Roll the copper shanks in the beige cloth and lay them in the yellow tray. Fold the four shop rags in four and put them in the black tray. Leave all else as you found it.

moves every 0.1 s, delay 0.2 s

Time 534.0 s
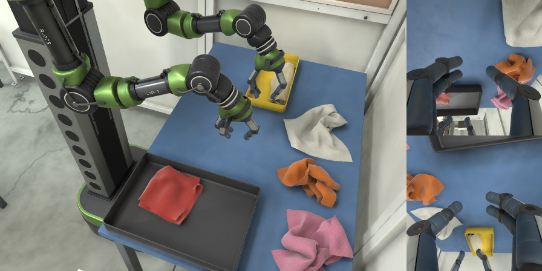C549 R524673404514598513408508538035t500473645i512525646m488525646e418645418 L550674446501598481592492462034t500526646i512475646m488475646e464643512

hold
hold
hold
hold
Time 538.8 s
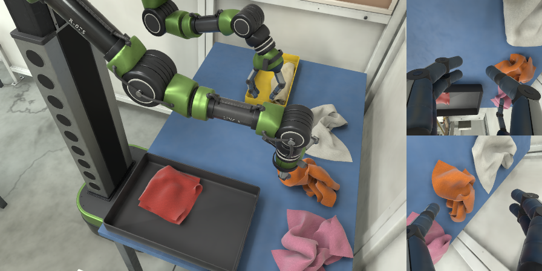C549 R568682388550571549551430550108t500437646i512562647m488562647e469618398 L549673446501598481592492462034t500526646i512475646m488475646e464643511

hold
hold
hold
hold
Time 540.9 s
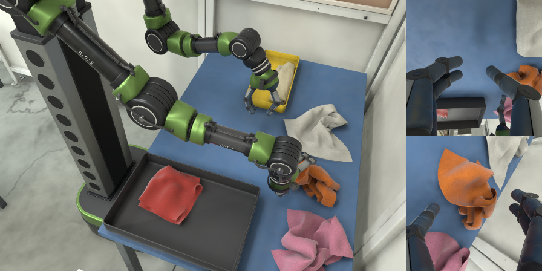C549 R571703387557567548551425543108t500437646i512562647m488562647e468637397 L549692446501598481592492462034t500526646i512475646m488475646e464662511

R509508509499501500500
R509506511
R509503512500502500500
R509501513500502500500
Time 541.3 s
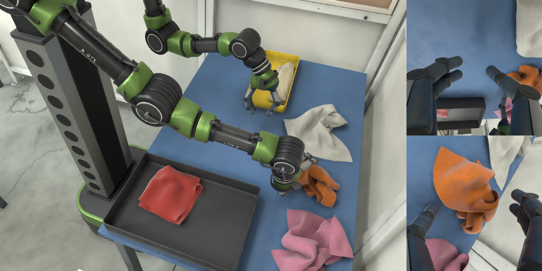C549 R574706389557567548551426543108t500437646i512562647m488562647e471634397 L549692446501598481592492462034t500526646i512475646m488475646e464662511

R508500513500503500500t500499500
R506500511500504500500
R503500509500505500500
R500500507500506499500
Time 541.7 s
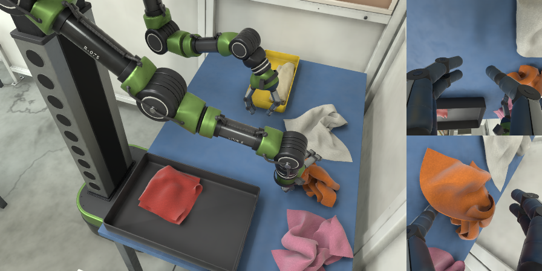C549 R577706393558567546553426542107t500437646i512562647m488562647e474631399 L549692446501598481592492462034t500526646i512475646m488475646e464662511

R498500505500506499500
R497500503500507500500
R497500503500507500500t500498499
R496500502500507500500
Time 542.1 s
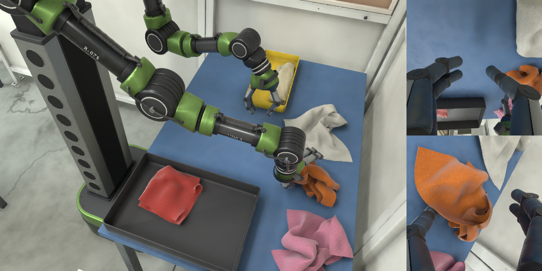C549 R578706395561567542555426539107t500438646i512562647m488562647e473633401 L549692446501598481592492462034t500526646i512475646m488475646e464662511

R496500503500506499500t500497499
R497499503501506499500
R497500503501507500500
R497500503501507500500
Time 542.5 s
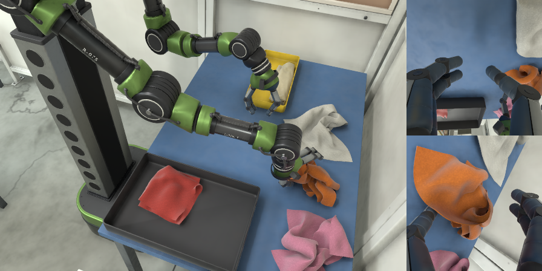C549 R577706395564567537558426535107t500437645i512562647m488562647e470637403 L549692446501598481592492462034t500526646i512475646m488475646e464662511

R497500503500507500500
R496500504500507500500
R496500504500506500500t500497500
R497500504500506500500
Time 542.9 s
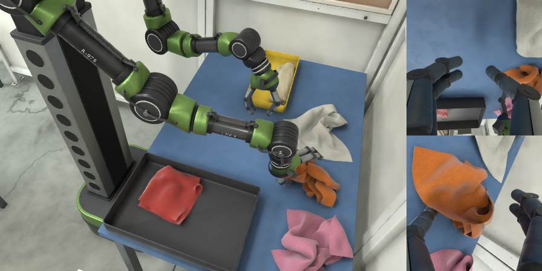C549 R577706396567567532560426530108t500437645i512562647m488562647e468639404 L549692446501598481592492462034t500526646i512475646m488475646e464662511

R497500504500506500500
R497500504501507500500
R497500504501507499500
R497500504501507499500
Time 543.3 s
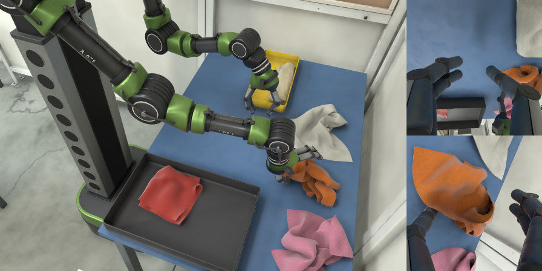C549 R576706397568568527562426526108t500437646i512562647m488562647e466641406 L549692446501598481592492462034t500526646i512475646m488475646e464662511

R496501504500507499500
R497501504500507500500
R497501505500507500500
R497500506500507500500t500497499
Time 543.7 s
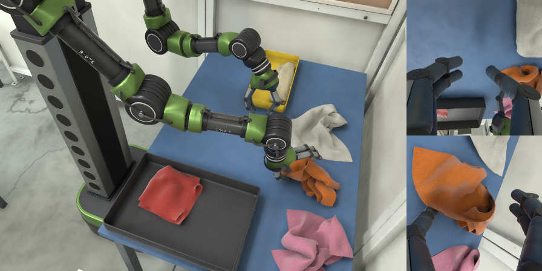C549 R576706397571567522564426521108t500437646i512562647m488562647e464643407 L549692446501598481592492462034t500526646i512475646m488475646e464662511

R497500507501506500500
R497500507501506500500
R498500507500507499500
R498500507500507499500t500498499
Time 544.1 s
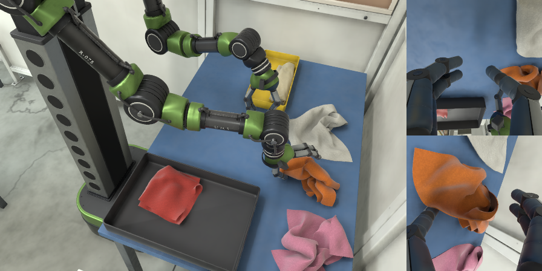C549 R575706399572567517565426516108t500436646i512562647m488562647e462645409 L549692446501598481592492462034t500526646i512475646m488475646e464662511

R498501507500507499500
R497501507500506500500
R498500506500505500500
R498500505501504500500
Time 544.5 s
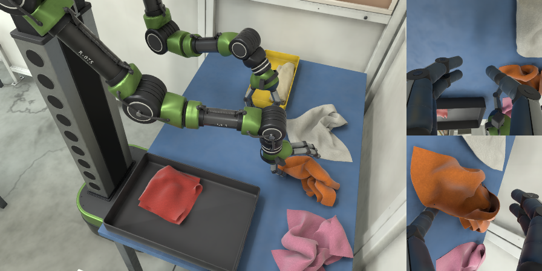C549 R575706401573567511566426511108t500436645i512562647m488562647e461646411 L549692446501598481592492462034t500526646i512475646m488475646e464662511

R499500503501503500500
R499500502
hold
hold
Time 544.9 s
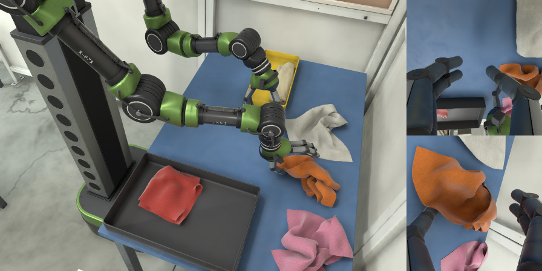C549 R575706402573567508567426508108t500437645i512562647m488562647e460647412 L549692446501598481592492462034t500526646i512475646m488475646e464662511

R498501501500500500500t500504500i500496500m500496500
R497502501500500501500t500506500i500495500
R497502500t500506500i500495500m500495500
R498502500500500502500t500506500i500495500m500495500
R498502500500500502500t500506500i500495500m500495500
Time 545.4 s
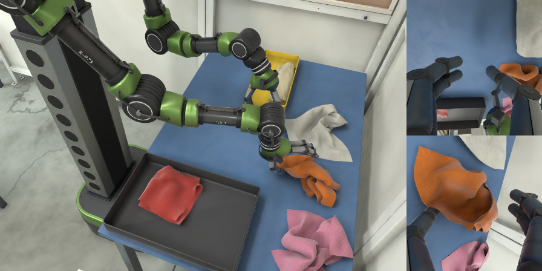C549 R574707402573568508568427508102t500440645i512559647m488559647e460647412 L549692446501598481592492462034t500526646i512475646m488475646e464662511

R498502500499500503500t500506500i500495500m500495500
R497502500499500503500t500506500i500495500m500495500
R497502500t500506500i500495500m500495500
R497502500500500503500t500506500i500495500m500495500
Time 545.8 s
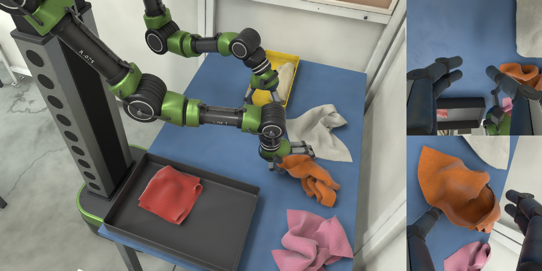C549 R574708402571570508569428508089t500447645i512553647m488554647e461646412 L549692446501598481592492462034t500526646i512475646m488475646e464662511

R498502500t500506500i500495500m500495500
R498502500500500503500t500506500i500495500m500495500
R497502500t500506500i500495500m500495500
R497502500499500503500t500505500i500495500m500495500
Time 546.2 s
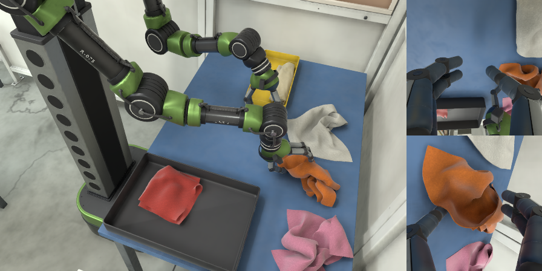C549 R573709402569572508571430508077t500454645i512548647m488548647e462645412 L549692446501598481592492462034t500526646i512475646m488475646e464662511

R497502500t500505500i500495500m500495500
R497502500500500503500t500505500i500495500m500495500
R497502500500500503500t500505500i500495500m500495500
R497502500t500505500i500495500m500495500
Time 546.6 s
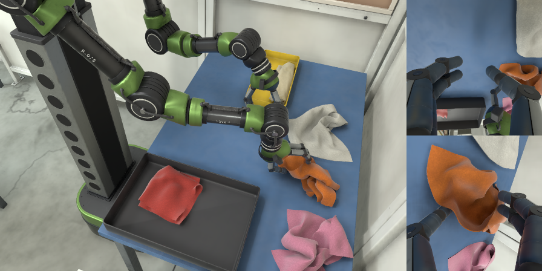C549 R573710402567574507573433509064t500461645i512542647m488542647e463645412 L549692446501598481592492462034t500526646i512475646m488475646e464662511

R497502500500500503500t500505500i500495500m500495500
R497502501t500505500i500495500m500495500
R497501501500500503500t500505500i500495500m500495500
R497501500499500503500t500504500i500495500m500495500
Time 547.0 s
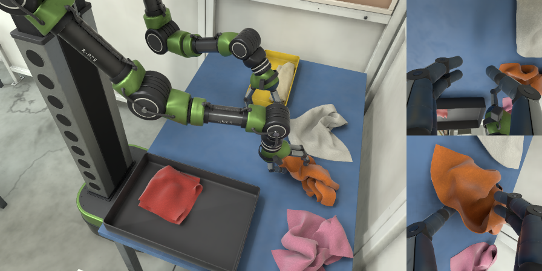C549 R572711402565576507575435508053t500466645i512536647m488537647e464644412 L549692446501598481592492462034t500526646i512475646m488475646e464662511

R497501500t500504500i500495500m500495500
R497502500499500502500t500504500i500495500m500495500
R497502500500500503500t500504500i500495500m500495500
R497501500t500504500i500495500m500495500
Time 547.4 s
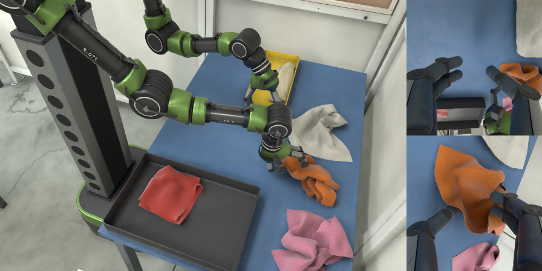C549 R571711402562578507578437509042t500472645i512531647m488531647e465643412 L549692446501598481592492462034t500526646i512475646m488475646e464662511

R497501500500500503500t500504500i500495500m500495500
R496502500t500504500i500495500m500495500
R496501500499500503500t500504500i500495500m500495500
R496501500t500504500i500495500m500495500
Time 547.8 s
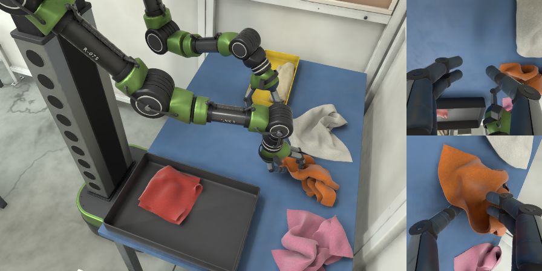C549 R571712402560580507579440509031t500477645i512525647m488525647e466642412 L549692446501598481592492462034t500526646i512475646m488475646e464662511

R497501500499500503500t500504500i500495500m500495500
R497501500500501503500t500504500i500495500m500495500
R497501500t500504500i500495500m500495500
R496501500500500503500t500504500i500495500m500495500
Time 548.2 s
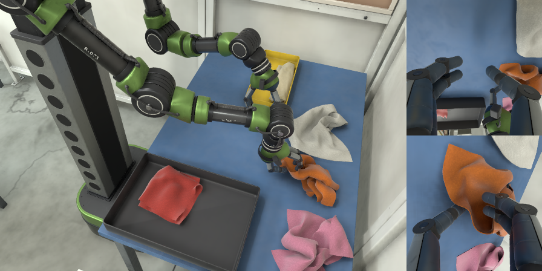C549 R570713402558582506581442509021t500481645i512519647m488519647e467641412 L549692446501598481592492462034t500526646i512475646m488475646e464662511

R496502500t500504500i500495500m500495500
R496501500500500503500t500504500i500495500m500495500
R496501500500500503500t500504500i500495500m500495500
R496501500t500504500i500495500m500495500
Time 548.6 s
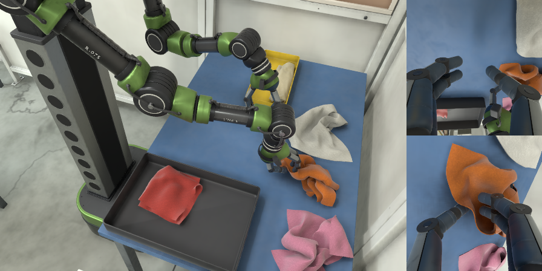C549 R569714402555583506583445509010t500486645i512513647m488514647e469640412 L549692446501598481592492462034t500526646i512475646m488475646e464662511

R496501500499500503500t500504500i500495500m500494500
R496500500t500504500i500495500m500494500
R496500500499500502500t500504501i500494500m500494500
R497500500500500502500t500505500i500494499m500494499
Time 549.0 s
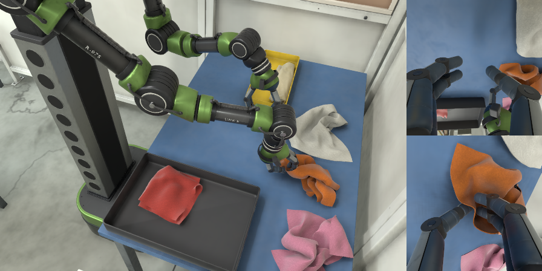C549 R568715402552585506585447509000t500491645i512508647m488508647e469639412 L549692446501598481592492462034t500526646i512475646m488475646e464662511

Rt500506499i500494499m500494499
Rt500507497i500494497m500493497
Rt500515492i500487494m500486493
Rt500523487i500481491m500480490
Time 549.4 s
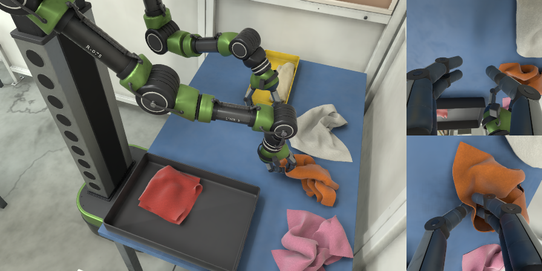C549 R567715402550586505586449509000t500492647i512505648m488506648e470638412 L549692446501598481592492462034t500526646i512475646m488475646e464662511

Rt500525486i500480490m500479489
Rt500524486i500481490
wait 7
L499498500
R498495500e501495500 L499495500e501496499
R498489500e501489500 L499489500e501490499
R499481500e501481500 L499482500e501482499
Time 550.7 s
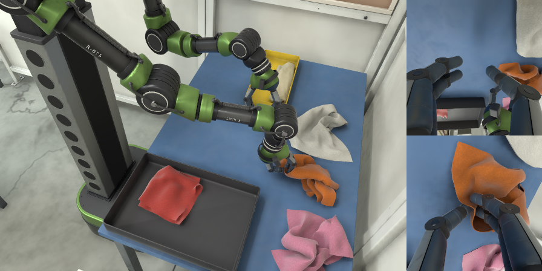C549 R567715402550586505586450509000t500494646i512503647m488504648e471638412 L549692446501598481592492462034t500526646i512475646m488475646e464662511

R499474501e501476500 L499474500e502477499
R499467501e500474500 L499468501e503474498
R499468501e500473500 L499468501e503473498
R499469500e501473500 L499470500e502473499
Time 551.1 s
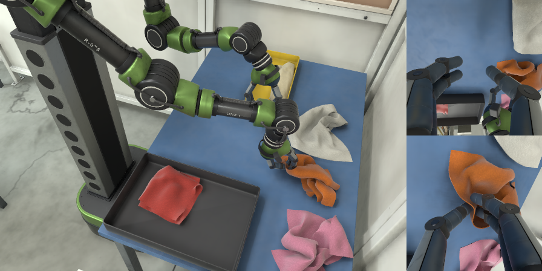C549 R567709402550586505586450509000t500494646i512503647m488504648e470634412 L549686446501598481592492462034t500526646i512475646m488475646e464658511

R499473500e502472499 L499473500e502473499
R499473500e502472499 L499473500e502473499
R499474500e502472500 L499474500e501473499
R499473500e502472500 L499473500e501473499
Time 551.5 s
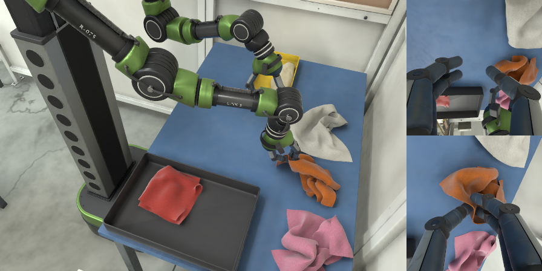C549 R567699402550586505586450509000t500494646i512503647m488504648e470626412 L549676446501598481592492462034t500526646i512475646m488475646e464649511

R498474500e502472500 L499474500e501473499
R498474500e502471500 L499474500e501473499
R498472500e502471500 L499473500e501472499
R499471500e502470500 L499472501e501472499
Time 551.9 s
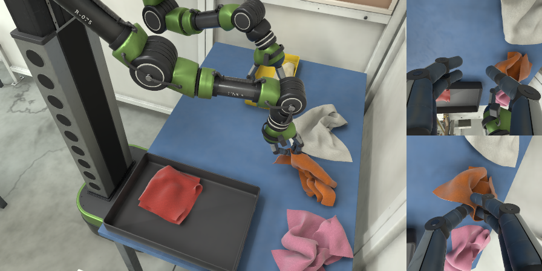C549 R567691402550586505586450509000t500494646i512503647m488504648e470618412 L549668446501598481592492462034t500526646i512475646m488475646e464641511

R499472500e502470500 L499472501e501472499
R499472500e502470500 L499473501e501472499
R499474501e502470500 L498474500e501472499
R499477501e503469500 L498478500e500473500
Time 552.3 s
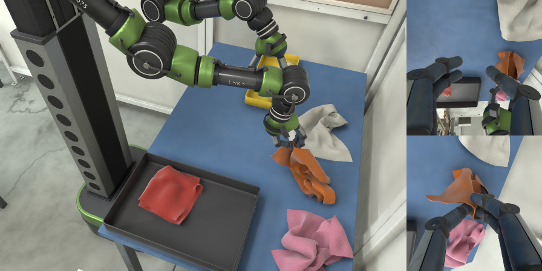C549 R567682402550586505586450509000t500494646i512503647m488504648e470609412 L549659446501598481592492462034t500526646i512475646m488475646e464632511

R499484501e504475500 L499484500e500478500
Re503484499 L499491500
R498496500
hold
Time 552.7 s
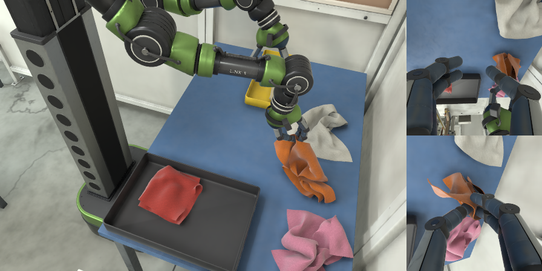C549 R567676402550586505586449509000t500494646i512503647m488504648e470600412 L549653446501598481592492462034t500526646i512475646m488475646e464623511

hold
hold
hold
hold
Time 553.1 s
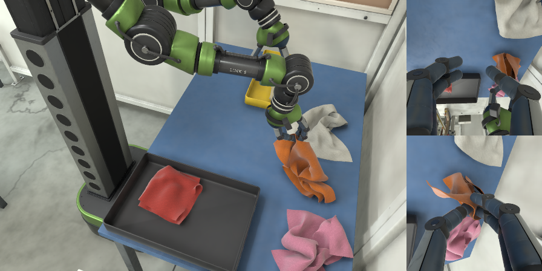C549 R567675402550586505586450509000t500494646i512503647m488504648e470599412 L549652446501598481592492462034t500526646i512475646m488475646e464622511

R498493501498497500500 L498499502499499500500
R498488501495494500500 L498499504497498500500
R498480501491490500500 L497500507495497500500
R498473502489487500500 L496500509494496501500
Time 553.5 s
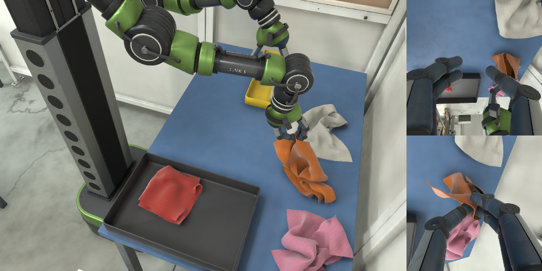C549 R567675402550587505586450511000t500494646i512503647m488504648e470599412 L549652447501598481592492463034t500526646i512475646m488475646e464622511

R497469502487484500500 L496500510493495501500
R497468503486483501500 L496500511492495501500
R497468503486483501500 L496500511492495501500
R498467502485483501500 L496501511492495501500
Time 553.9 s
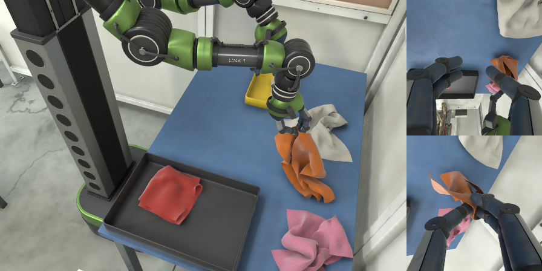C549 R567666402549587502583452530000t500494646i512502647m488504648e468601414 L549652449501597474594490468034t500526646i512475646m488475646e461623514

R497468502486483501500 L496501510492494501500
R497468502485483501500 L496501510492494501500
R497468502486483501500 L496500510492494501500
R497468503486483501500 L496500510493495501500
